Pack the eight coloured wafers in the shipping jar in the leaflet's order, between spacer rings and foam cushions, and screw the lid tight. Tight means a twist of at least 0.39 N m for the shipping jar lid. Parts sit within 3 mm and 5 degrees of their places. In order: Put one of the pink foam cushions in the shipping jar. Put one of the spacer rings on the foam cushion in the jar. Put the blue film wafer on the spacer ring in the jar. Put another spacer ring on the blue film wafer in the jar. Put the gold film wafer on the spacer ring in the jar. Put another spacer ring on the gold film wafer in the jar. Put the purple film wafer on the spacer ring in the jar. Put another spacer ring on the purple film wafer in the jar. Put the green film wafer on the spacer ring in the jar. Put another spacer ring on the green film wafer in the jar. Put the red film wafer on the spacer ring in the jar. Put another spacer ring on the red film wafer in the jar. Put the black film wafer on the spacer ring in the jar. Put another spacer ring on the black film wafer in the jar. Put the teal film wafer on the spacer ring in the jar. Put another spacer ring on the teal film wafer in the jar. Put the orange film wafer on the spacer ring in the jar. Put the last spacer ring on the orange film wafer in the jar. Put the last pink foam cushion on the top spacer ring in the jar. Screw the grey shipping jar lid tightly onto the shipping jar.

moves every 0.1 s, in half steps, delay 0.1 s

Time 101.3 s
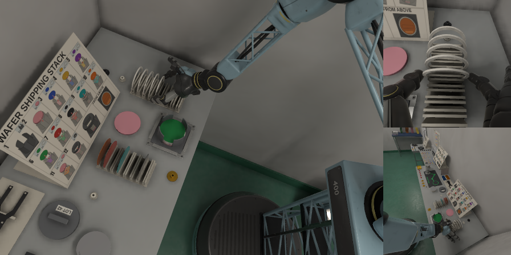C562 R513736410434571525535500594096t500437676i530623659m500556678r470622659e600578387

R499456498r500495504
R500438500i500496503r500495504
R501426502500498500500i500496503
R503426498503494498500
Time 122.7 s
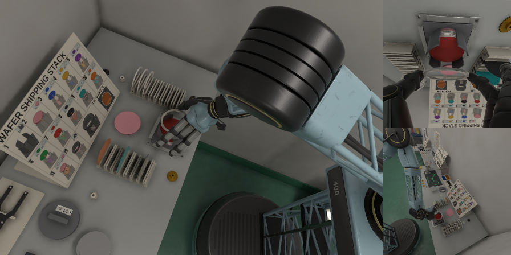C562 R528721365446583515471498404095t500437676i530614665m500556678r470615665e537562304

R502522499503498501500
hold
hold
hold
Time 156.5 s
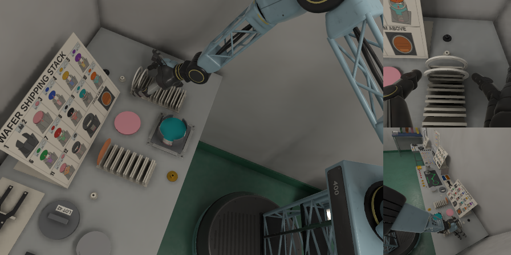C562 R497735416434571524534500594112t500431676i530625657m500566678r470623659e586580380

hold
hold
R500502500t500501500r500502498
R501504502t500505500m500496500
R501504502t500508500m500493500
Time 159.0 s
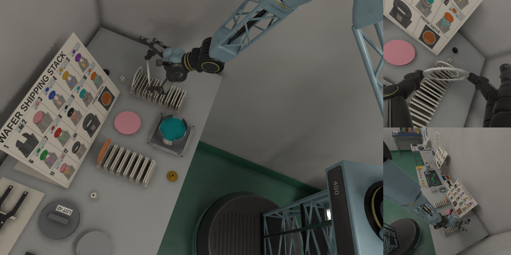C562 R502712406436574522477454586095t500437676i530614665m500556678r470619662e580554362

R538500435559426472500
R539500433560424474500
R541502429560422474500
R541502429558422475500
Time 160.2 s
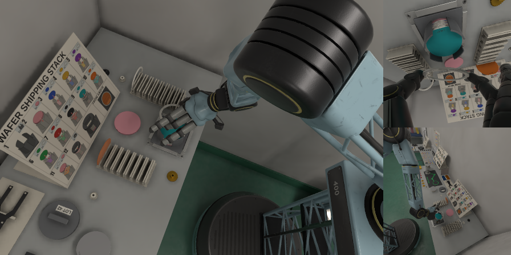C562 R526715367445582515455486412095t500437676i530614665m500556678r470619662e541556305

R510558483522468493500
R505544494509486496500
R502524499
R500508500
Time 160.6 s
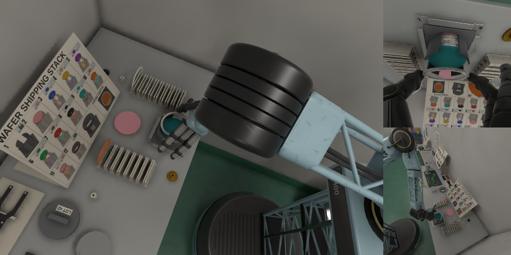C562 R528725364446583515474500404095t500437676i530614665m500556678r470619662e532571298

hold
hold
R500502500
R499506498
R499512498
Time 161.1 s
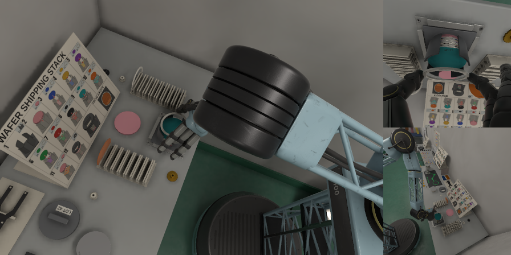C562 R528726364446583515473500404095t500437676i530614665m500556678r470619662e531572298

R500518500501500502500
R502524499502500511500
R503528498504500517500
R504530499506500523500
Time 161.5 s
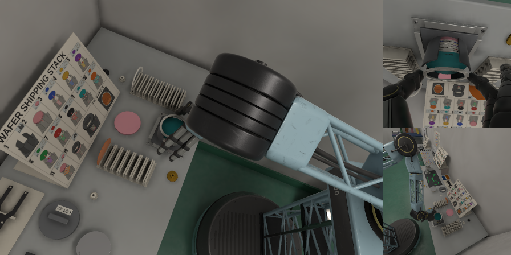C562 R528730364443580516473500404095t500437676i530614665m500556678r470619662e530577299

R504530499506500523500
R504522499505500518500
R502514499503498512500
R503506501503498508500
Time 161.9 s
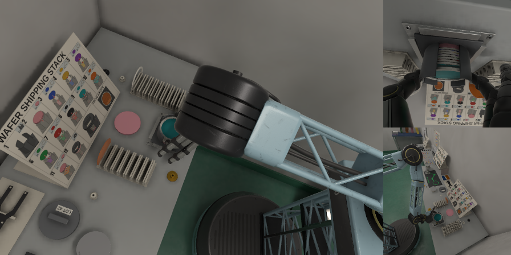C562 R528735364433572519473500404095t500437676i530614665m500556678r470619662e527589304

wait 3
Rt500502500m500497500
R500500500t500501500m500499500
Rt500499500m500501500
R499496498
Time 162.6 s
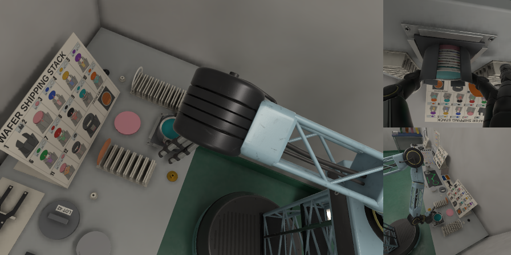C562 R528735364431570519474500404096t500437676i530614665m500556678r470619662e527592305

R499482498t500499500m500501500
R500462500500502500500t500498500m500501500
R497430499496504501500t500496500m500503500
R493406497489510502500t500494500i500503498m500508500r500502498e524402479
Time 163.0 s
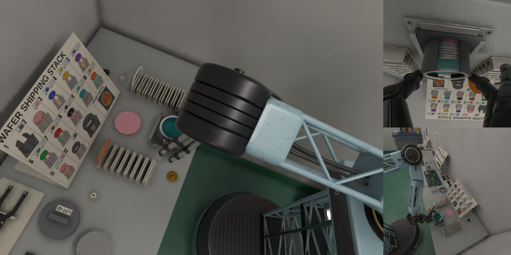C562 R528730364431570520473500404098t500435676i530614665m500557678r470619662e527588304

R486406493477522506500i500507495m500509500r500504497e531394474
R478420489465536509500t500497500i500508494r500505496e541390489
R463446484451552514500t500499500i500506495
R450470481436568517500i500503497r500503497
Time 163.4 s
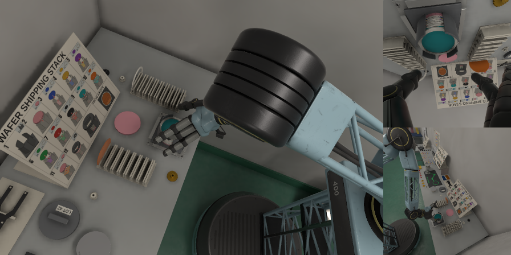C562 R524712362431570520455481413112t500431676i530622659m500566678r470622659e534567300

R436488473427576521500i500502498
R425494469425578522500t500500499i500502498r500503497
R419498463425578522500t500500499i500504496r500504496
R413498460424580523500t500501500
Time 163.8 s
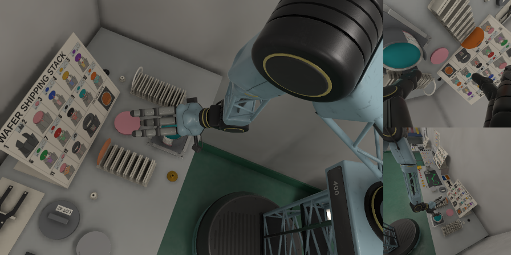C562 R511710357432570522427439469112t500431676i530622660m500566678r470621660e544551309

R410498460422580524500t500500501
R409498458422580524500i500504496r500503497
R410500460422582524500
R411500459423582526500i500503497
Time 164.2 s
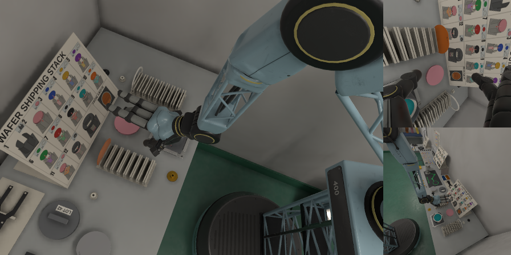C562 R492710348433571523444432548112t500431676i530622659m500566678r470621660e551546317

R418498461424582527500
R429500466424582527500t500500499r500503497
R442506474429576527500i500503497
R455518480438566523500
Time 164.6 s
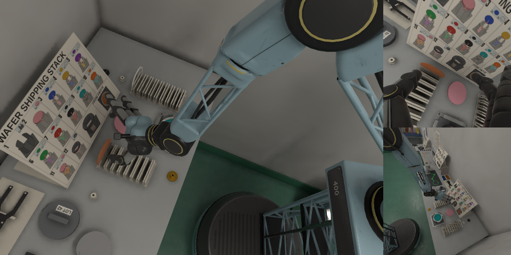C562 R475710341434571525501468595112t500431676i530621660m500566678r470620661e554549327

R468540485454548517500r500503497
R482566491472528512500i500503497
R492586496487514506500r500503497
R497592499r500506494
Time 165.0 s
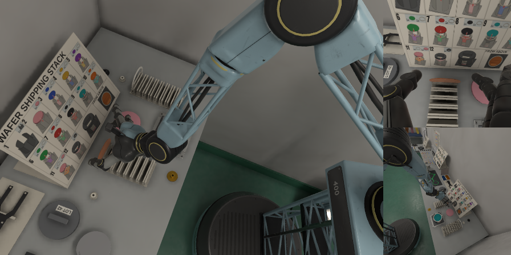C562 R469720338434571525534499594112t500431676i530620661m500566678r470618663e553560338

R500580500i500503497
R503558501
R503532501i500503497
Ri500503497
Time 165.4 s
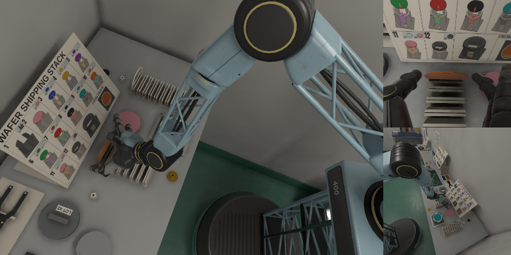C562 R469735338434571525535500594112t500431675i530618662m500566678r470619662e548575342

R500502500i500503497r500506495
Ri500503497r500503497
Rr500504497
R502502499t500504500i500509493m500497500r500503497
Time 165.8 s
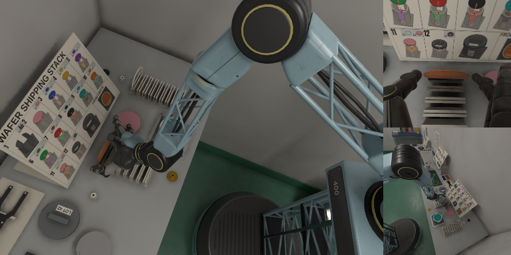C562 R469735338434571525535499594112t500431675i530616665m500566678r470622660e548577343

R502504499t500507500m500493500
R503506501t500510500m500495500
Rt500501500i500503497r500498501
Rt500497500i500502498m500499500r500501500
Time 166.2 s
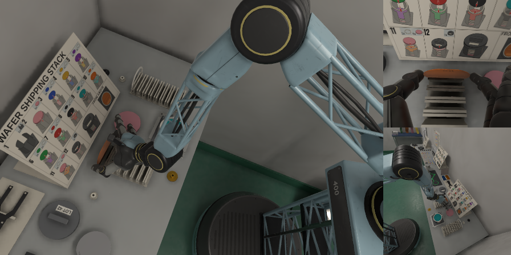C562 R469736338434571525535499594100t500438675i530623659m500561678r470624657e548578343

Rt500495500m500495500
Rt500500501m500496500r500501500
Rt500503500i500501499m500496500r500496504
Rt500505500i500503497r500500501
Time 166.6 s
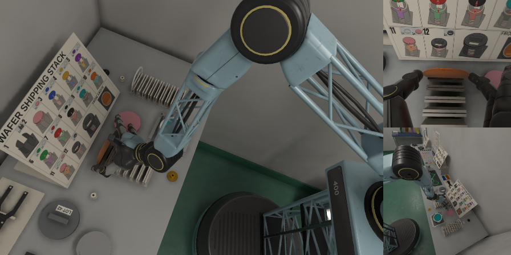C562 R469736338434571525535499594100t500435676i530621660m500558678r470625657e548578343

Rt500506500
Rt500501500m500497500
R500494500t500501500i500502498m500496500r500499501
R500486500i500501499r500498502
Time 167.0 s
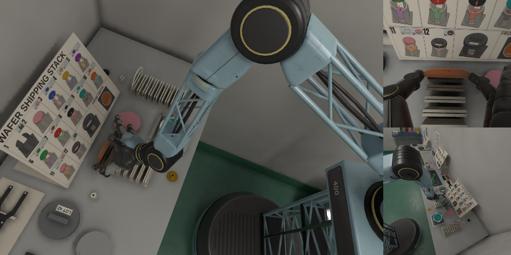C562 R469736338434571525535499594097t500437676i530620661m500558678r470624658e548578343

R500472500t500502500i500500499m500495500r500497502
R500454500i500501499r500497502e510456486
R500438500e516440482
R501430497r500496503e521434481
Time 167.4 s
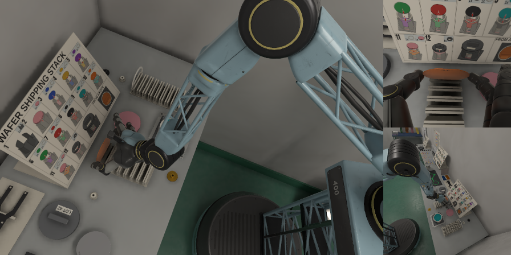C562 R469729338434571525535499594096t500437676i530616664m500557678r470620661e549573342

R504428499505494497500e523428477
R509428506514482493500e522424465
R521440510529464485500e516426453
R532454515546446478500e510434440
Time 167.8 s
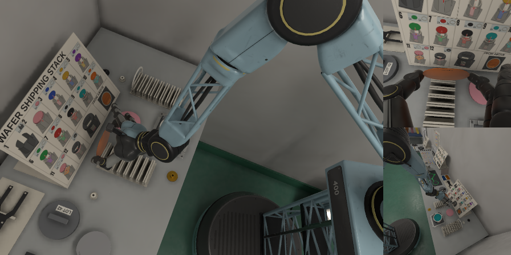C562 R471715339434571524526492596096t500437676i530617664m500557678r470617663e553558337

R546470522560430474500
R558486528566420469500
R570494535569416470500
R581500537569414470500
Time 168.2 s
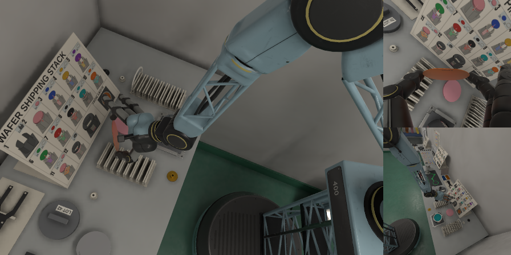C562 R481709344436574521471451583096t500437676i530617664m500557678r470616664e555547325

R587500540569414470500
R589500541569414470500
R589500541567412471500
R589500541565412471500
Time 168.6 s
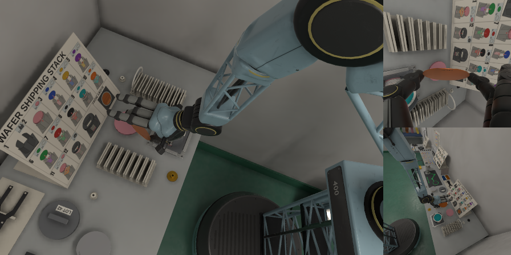C562 R500709352439577519425436517096t500437676i530617664m500557678r470616664e554543317

R587500542563412472500
R582500539564410473500
R573512533562410474500
R561528526561412476500
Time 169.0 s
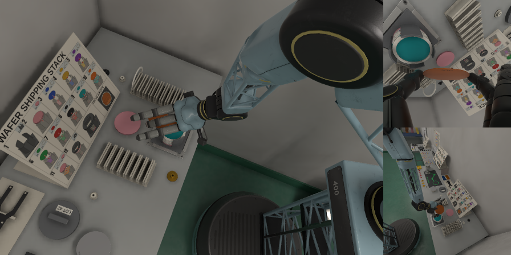C562 R517709360443580517429462440096t500437676i530617664m500557678r470616664e550544309

R546546522553422478500
R533564516540438485500
R521566513527460489500e446596481
R512554507514482495500
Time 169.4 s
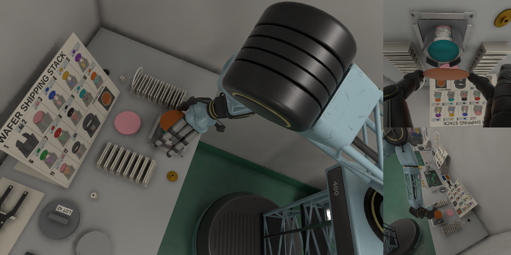C562 R527720364446583514469496405096t500437676i530617664m500557678r470616664e538560303

R506532501506494498500
hold
hold
hold
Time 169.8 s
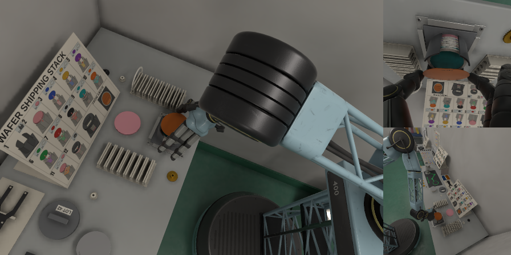C562 R528725364446583515474501403096t500437676i530617664m500557678r470616664e533570301

hold
R500502500
R498506501
R498512501
R500518500
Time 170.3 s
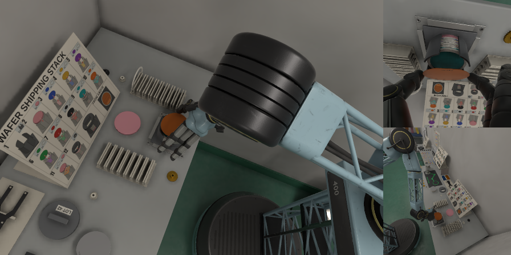C562 R528726364446583515474500404096t500437676i530617664m500557678r470616664e533570301

R503522501501500509500
R504524499505500518500
R504528499506500523500
R503526498506500523500
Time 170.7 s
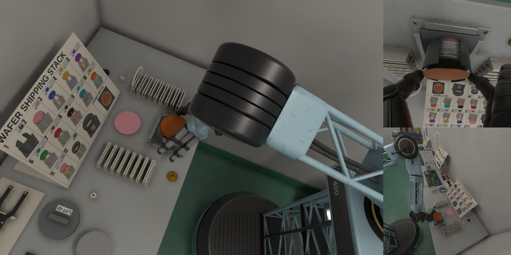C562 R528731364440578517474500404096t500437676i530617664m500557678r470616664e531577304

R503520501505500518500
R503512501503500512500
R503506501503500508500
hold
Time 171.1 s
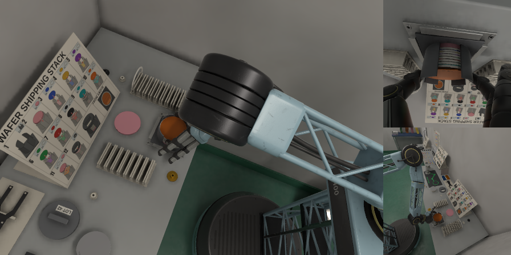C562 R528734364432571519473500404096t500437676i530617664m500557678r470616664e529588308

hold
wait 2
R500498500t500501500i500501499m500498500
Rt500501500i500501500m500500501
Rt500499500m500501500
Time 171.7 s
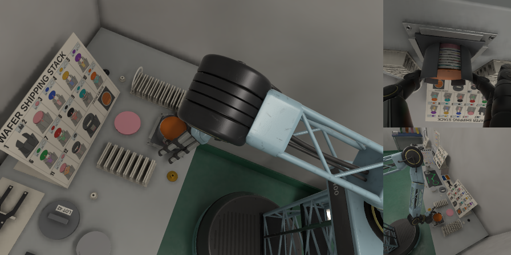C562 R528734364431570519473501404097t500437676i530616665m500557678r470616664e528589308

R500496500i500501499
R500482500t500498500i500499501m500501500
R500462500t500498500i500497502m500501500
R498432501496504501500t500495500i500501500m500505500r500501499
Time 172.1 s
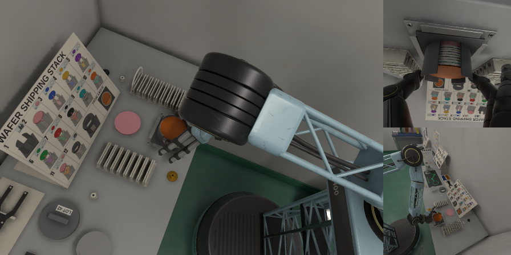C562 R528732364431570520473501404099t500436676i530616664m500558678r470616664e529588308

R496410505488512503500t500494500i500506495m500508500r500505497
R489412515473528506500t500496500i500509493r500506495
R482430527456544510500i500507494r500506495
R471460539442558515500
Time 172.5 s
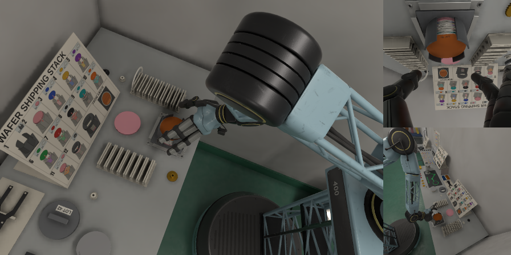C562 R527715366432570520460487409111t500431676i530622660m500566678r470621660e535569308

R467482547435566518500i500501499r500503498
R464496554433570519500i500504496
R458496560435570518500r500501499
R455496565436568519500
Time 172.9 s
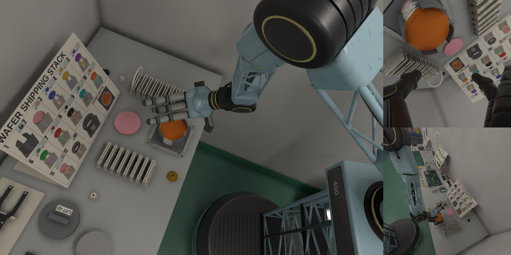C562 R520712376432570521430446453112t500431676i530622660m500566678r470625657e549555324

R451496567436568519500
R452498569434568521500i500503497
R452498569434568521500
R454498570437568521500
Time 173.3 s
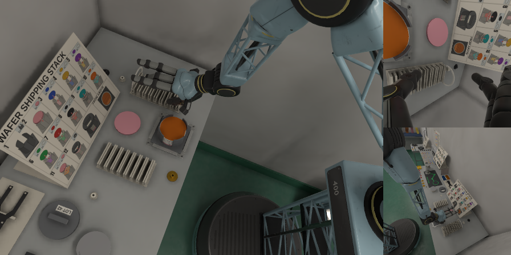C562 R509712390433571522432429520112t500431676i530621660m500566678r470625657e562551342

R454498570435570522500
R452500569433572522500i500503497
R454500570429574524500
R456500564429578527500
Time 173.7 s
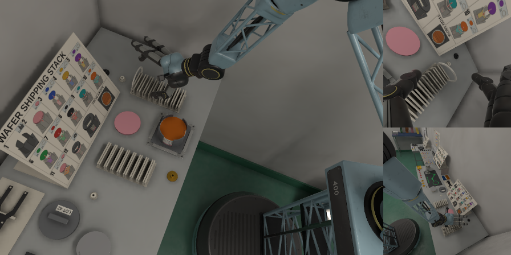C562 R499712405434571523469446578112t500431676i530620661m500566678r470625657e576554359

R464502554430578526500i500503497
R471510539438568523500
R479526529452552518500i500503497
R488554518470534513500i500503497e508562536
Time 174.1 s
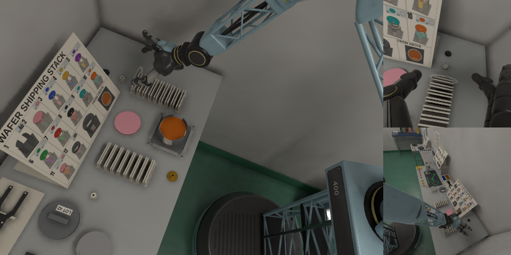C562 R492713416435572524523488597112t500431676i530619662m500566678r470625657e591562375

R494576509486518507500i500506495e489570527
R498586501495506503500e480574521
R500580500i500508493e480568516
R502560499i500503497
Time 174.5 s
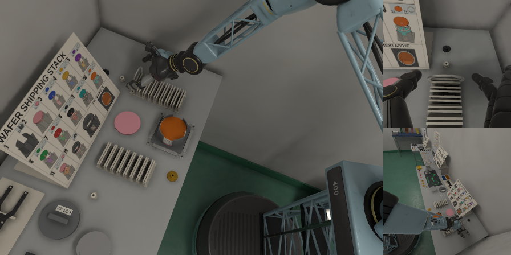C562 R491728418434571524535500594112t500431676i530623659m500566678r470625657e591576381

R501538497
R501516497
hold
hold
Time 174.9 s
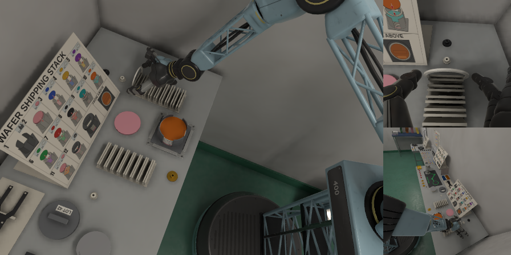C562 R491735418434571524535500594112t500431676i530624657m500566678r470625657e589584383

R500500500
R500502500t500503500m500498500
R500506500t500507500m500494500
R500506500t500510500m500491500
R500504500t500501500m500498500r500499501
